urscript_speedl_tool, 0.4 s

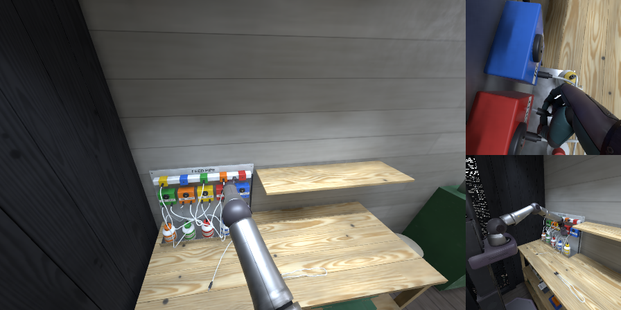R -42 789 780, -56 70 44, 77 64 -2, 1, tips 15 35 106, 19 56 108, 7 45 62, -10 44 56, -22 42 50. Base. Camera 1011, 0 47 88, 100 0 0

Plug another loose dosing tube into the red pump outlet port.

speedl(in_tool([0.009, -0.002, 0.003, 0.00, 0.00, 0.00]), a=5)
rq_move(255)
set_thumb([0.000, 0.000, 0.000])
set_index([0.000, 0.000, 0.000])
set_middle([0.000, 0.000, 0.000])
set_ring([0.000, 0.000, 0.000])
set_little([0.000, 0.000, 0.000])
set_base([0.000, 0.000, 0.000])
